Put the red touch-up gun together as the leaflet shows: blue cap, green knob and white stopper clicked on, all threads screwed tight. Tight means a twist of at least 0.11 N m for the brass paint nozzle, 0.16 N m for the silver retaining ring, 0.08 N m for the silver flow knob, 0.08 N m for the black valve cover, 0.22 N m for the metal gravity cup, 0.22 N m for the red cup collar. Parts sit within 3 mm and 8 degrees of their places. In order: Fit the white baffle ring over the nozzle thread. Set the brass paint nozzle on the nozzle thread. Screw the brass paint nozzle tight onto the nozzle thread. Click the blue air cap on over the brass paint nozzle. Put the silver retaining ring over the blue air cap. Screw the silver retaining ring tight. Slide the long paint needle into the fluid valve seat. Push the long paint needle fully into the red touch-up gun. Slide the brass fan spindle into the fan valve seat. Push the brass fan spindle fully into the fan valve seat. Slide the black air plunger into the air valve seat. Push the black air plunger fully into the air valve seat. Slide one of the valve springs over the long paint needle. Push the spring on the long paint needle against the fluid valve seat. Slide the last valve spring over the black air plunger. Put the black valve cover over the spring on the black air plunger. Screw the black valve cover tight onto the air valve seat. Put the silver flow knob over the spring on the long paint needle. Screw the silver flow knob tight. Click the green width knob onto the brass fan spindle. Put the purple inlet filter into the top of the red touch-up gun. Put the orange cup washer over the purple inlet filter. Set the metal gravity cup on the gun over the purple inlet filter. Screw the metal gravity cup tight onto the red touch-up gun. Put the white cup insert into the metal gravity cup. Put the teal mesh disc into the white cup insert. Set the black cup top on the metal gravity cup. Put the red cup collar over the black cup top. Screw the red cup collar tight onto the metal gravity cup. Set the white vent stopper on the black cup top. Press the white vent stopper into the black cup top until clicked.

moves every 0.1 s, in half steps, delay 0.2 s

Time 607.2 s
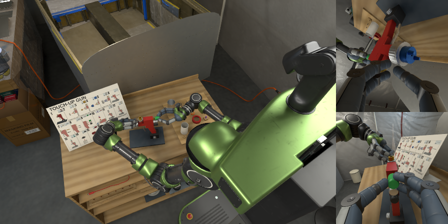C552 R487742431402512487487500599009t500486644i512510645m488514646e602733395 L449741423570546555429534561003t500511646i512490646m488491646e495729337

hold
hold
hold
R502500499
R504502498499500507500
R504504498499500513500
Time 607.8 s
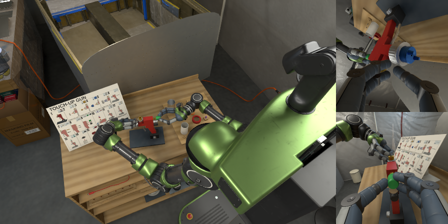C552 R488742431402512487487500599009t500486645i512510645m488514646e603733395 L449741423570546555429534561003t500511646i512490646m488491646e495729337

R504506498497500519500
R504506498497500519500
R499502498499500507500
R495494498502500495500
R492488497503500483500
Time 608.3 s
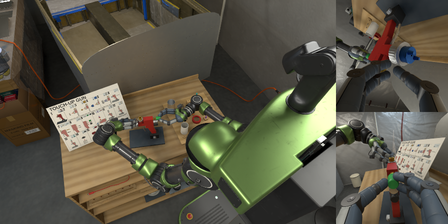C552 R488743430401502486486500599009t500486645i512510645m488514646e603733395 L449741423570546555429534561003t500511646i512490646m488491646e495729337

R492488497503500481500
R492490497502500486500
R493494499
R495496498
R497498499
